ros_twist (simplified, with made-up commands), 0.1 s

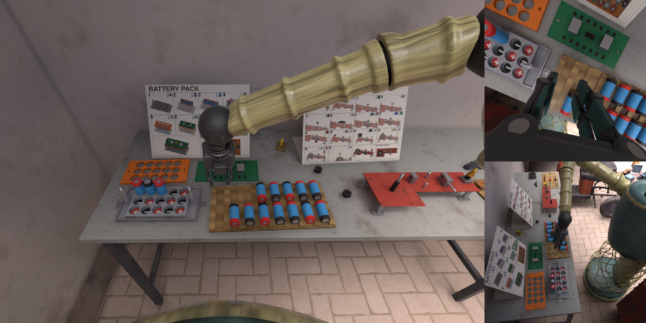R 584 189 153, 22 12 -97, 38 -93 -3, 36. Base. Camera 131 17 666, 71 16 -68, 21 -98 0

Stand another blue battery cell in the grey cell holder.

twist: {linear: {x: -0.007, y: -0.103, z: -0.115}, angular: {x: -0.29, y: 0.59, z: -0.28}}
gripper: {position: 0.036}
cmd_vel: {linear: {x: 0.000, y: 0.000}, angular: {z: 0.00}}
